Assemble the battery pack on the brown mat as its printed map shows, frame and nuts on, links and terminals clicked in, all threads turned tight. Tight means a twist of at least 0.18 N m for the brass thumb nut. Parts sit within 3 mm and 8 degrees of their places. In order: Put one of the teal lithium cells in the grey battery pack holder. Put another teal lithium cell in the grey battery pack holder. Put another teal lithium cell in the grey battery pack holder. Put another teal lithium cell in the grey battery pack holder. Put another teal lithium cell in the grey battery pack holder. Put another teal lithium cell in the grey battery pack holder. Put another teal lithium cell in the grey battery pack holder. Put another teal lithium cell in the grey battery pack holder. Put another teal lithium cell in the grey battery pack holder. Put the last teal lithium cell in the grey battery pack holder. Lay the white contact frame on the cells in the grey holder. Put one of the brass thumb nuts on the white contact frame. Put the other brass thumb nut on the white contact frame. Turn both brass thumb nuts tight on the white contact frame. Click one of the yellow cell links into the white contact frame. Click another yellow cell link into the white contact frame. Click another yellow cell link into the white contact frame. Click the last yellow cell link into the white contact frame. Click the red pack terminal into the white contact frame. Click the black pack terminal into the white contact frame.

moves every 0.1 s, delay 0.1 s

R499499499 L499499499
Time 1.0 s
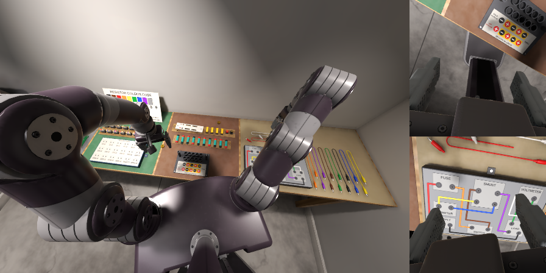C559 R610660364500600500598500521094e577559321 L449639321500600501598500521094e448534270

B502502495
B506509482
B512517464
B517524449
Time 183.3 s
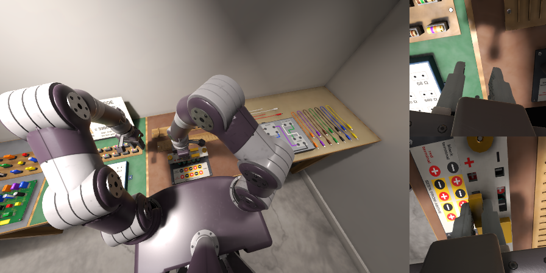C559 R476666320499600500478500597015e506550298 L417659332500600500599500488033e433548291

R501503499
R501504499
R501504499
R501504499
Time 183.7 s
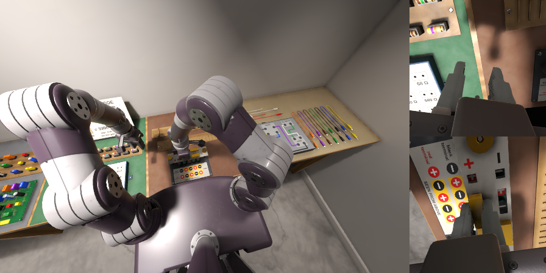C559 R476668320499600500478500597015e505551298 L417659332500600500599500488033e433548291

hold
hold
R501500499
hold
hold
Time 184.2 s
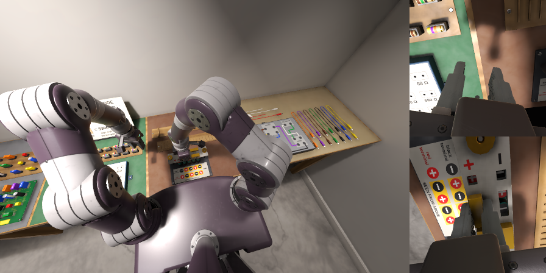C559 R476669320499600500478500597015e505552299 L417659332500600500599500488033e433548291

R501502499
R501505499
R501507499
R501509499
hold
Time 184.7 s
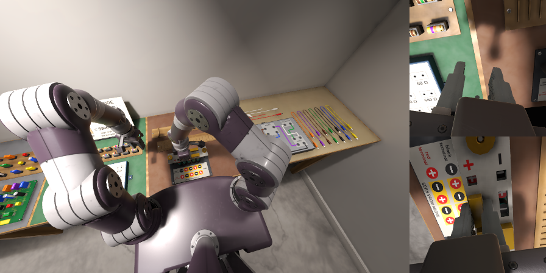C559 R476669321500600501478499597015e504552299 L417659332500600500599500488033e433548291

hold
hold
R501504499
R501499499500500500500
R501498499
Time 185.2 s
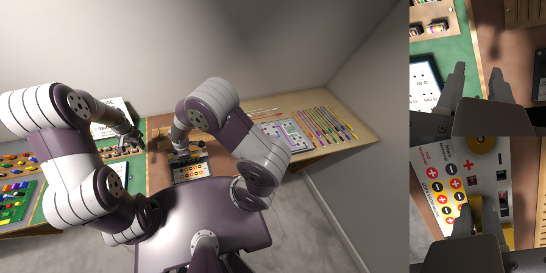C559 R476669321500600501478499597015e505552299 L417659332500600500599500488033e433548291

hold
hold
hold
R501499499500500500513
hold
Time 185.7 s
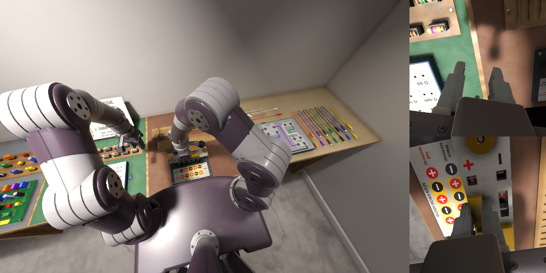C559 R476669320500600501478499597015e505552298 L417659332500600500599500488033e433548291

R501500499
hold
R501497499
R501493500
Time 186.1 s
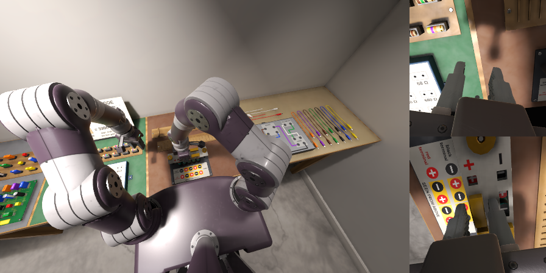C559 R476669320500600500478500597028e505552299 L417659332500600500599500488033e433548291

R504487506500505500500
R509483515500511500500
R515485531500521500500
R521491544500530500500
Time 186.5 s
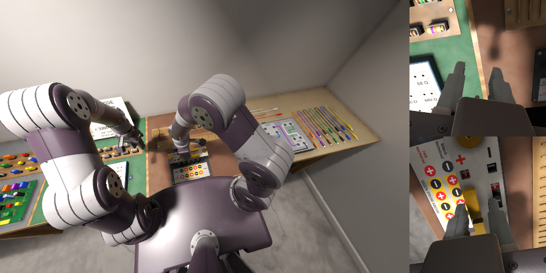C559 R478663325500600500488500599028e510549300 L417659332500600500599500488033e433548291

R525497553500536500500
R527502557500539500500
R527507558501540500500
R527511557501539499500
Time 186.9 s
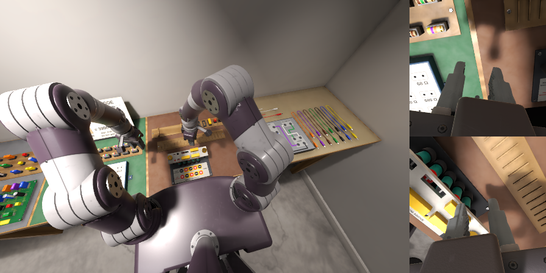C559 R488663347499600499538501592028e514553312 L417659332500600500599500488033e433548291

R527514557501539499500
R527516557501539499500
R526516556501538499500
R526516555501537499500
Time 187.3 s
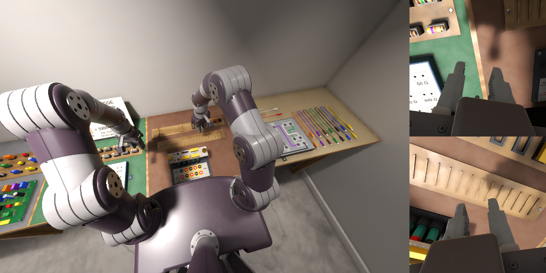C559 R499669370500600499581501558028e519564327 L417659332500600500599500488033e433548290

R524517549501529500500
R521517542502521500500
R514514530502512500500
R508509517
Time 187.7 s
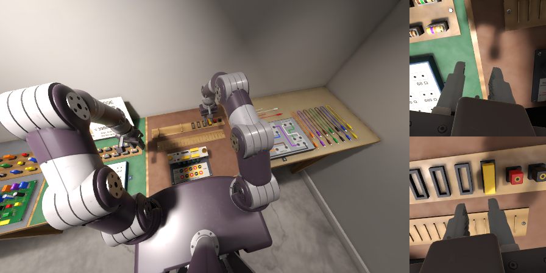C559 R508676389500600499597501524028e523576338 L417659331500600500599500488033e433548290

R503504507501501500500
hold
hold
hold
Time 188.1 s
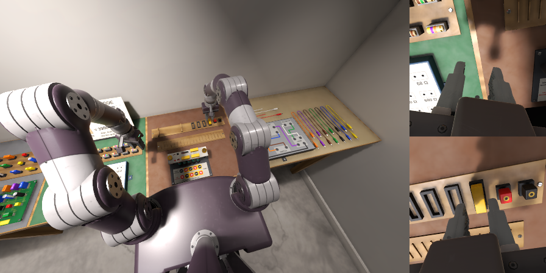C559 R509677393500600500598500522028e523578339 L417659332500600500599500488033e433548290

hold
R501502500
R501505500
R502509499
R502512499
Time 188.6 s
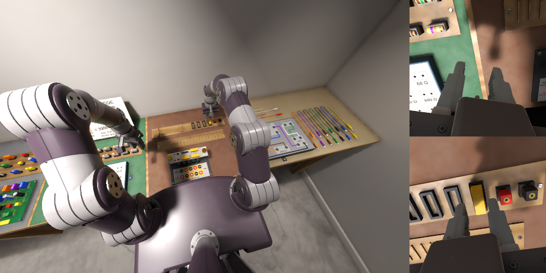C559 R509679393500600500598500522028e523579340 L417659332500600500599500488033e433548290

R501513500
R501512500
R500508499
R500504499
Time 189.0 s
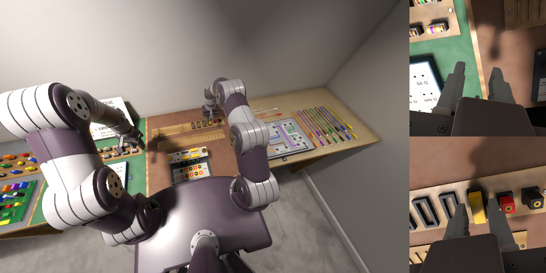C559 R510684393500600500598500522028e523583341 L417659332500600500599500488033e433548290

R500502499
hold
hold
hold
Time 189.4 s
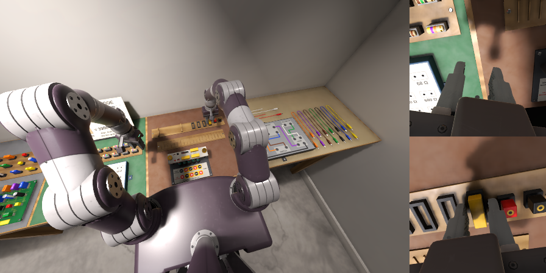C559 R509685393500600500598500522028e523583341 L417659332500600500599500488033e433548290

R500499499500500500472
hold
hold
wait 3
R501496499
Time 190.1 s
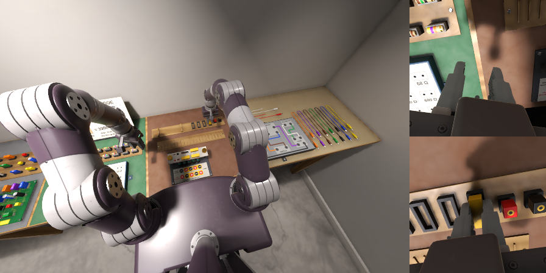C559 R509685393500600500598500522015e523583341 L417659332500600500599500488033e433548290

R500491497500498500500
R495485489500492500500
R489480479500485500500
R482476465500475500500
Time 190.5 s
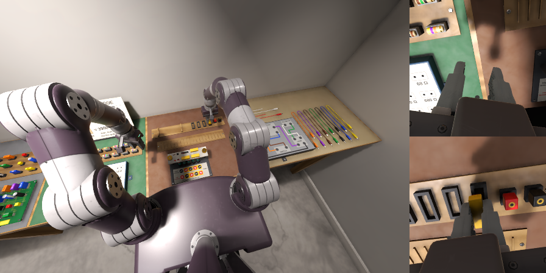C559 R507680389500600500594500533015e522577338 L417659331500600500599500488033e433548290

R476476454500466500500
R472476448499461500500
R471476447499460500500
R472476447499460500500
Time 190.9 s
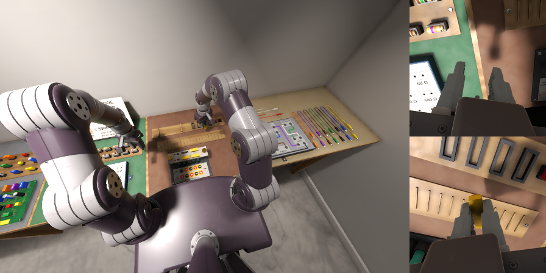C559 R496671369500600501566499575015e516563325 L417659332500600500599500488033e433548290

R472477447499460500500
R472478446499459500500
R472481446499460500500
R472487446499462500500
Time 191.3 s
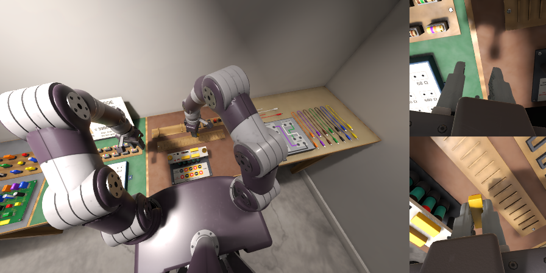C559 R484662348500600501514499599015e512553310 L417659332500600500599500488033e433548291

R473494449499467500500
R477503457498476500500
R483510467498486500500
R491512481499493501500
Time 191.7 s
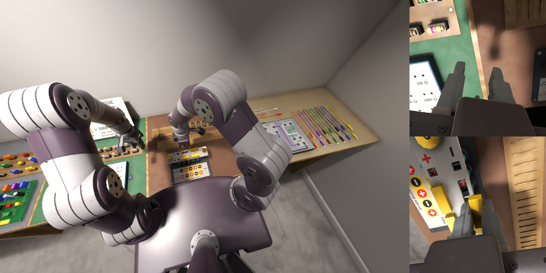C559 R475663331501600500479500598015e507551302 L417659332500600500599500488033e433548291

R497510492
R500505498
hold
hold
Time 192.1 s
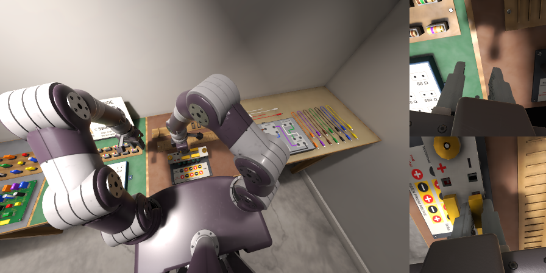C559 R474665329500600500477500597015e506552302 L417659332500600500599500488033e433548291

hold
R501501499
R501502499
R501503499
R500503500
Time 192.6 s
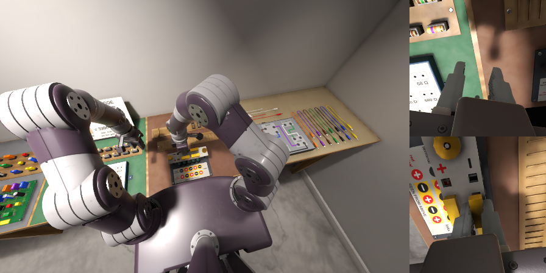C559 R474666328500600500477500597015e505553302 L417659332500600500599500488033e433548291

R500503500
R501503499
R501504499
R501504499
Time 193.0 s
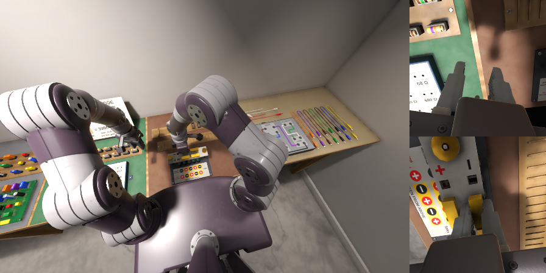C559 R474668329500600500477500597015e504554303 L417659332500600500599500488033e433548291

hold
hold
R501502499
R501505499
R501507499
